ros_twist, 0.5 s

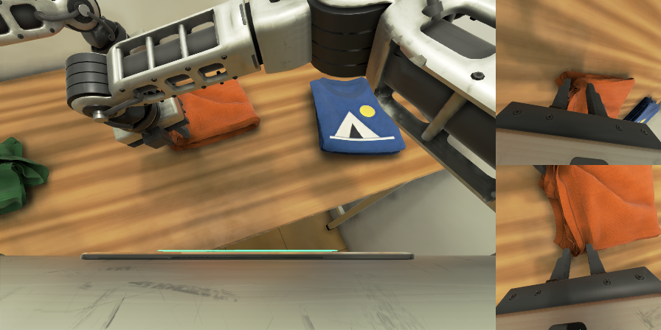R 374 150 845, 30 -14 -94, 31 -92 24, 30. L 507 201 846, 12 -35 -93, 30 -88 37, 30. Base. Head 0 63. Camera 103 0 1242, 45 0 -89, 0 -100 0

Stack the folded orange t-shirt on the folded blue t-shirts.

right_twist: {linear: {x: -0.004, y: 0.018, z: 0.044}, angular: {x: 0.28, y: 0.22, z: -0.01}}
right_gripper: {position: 0.030}
left_twist: {linear: {x: -0.003, y: 0.017, z: 0.044}, angular: {x: 0.36, y: 0.26, z: -0.04}}
left_gripper: {position: 0.030}
cmd_vel: {linear: {x: 0.000, y: 0.000}, angular: {z: 0.000}}
head: {pan: 0.00, tilt: 0.00}
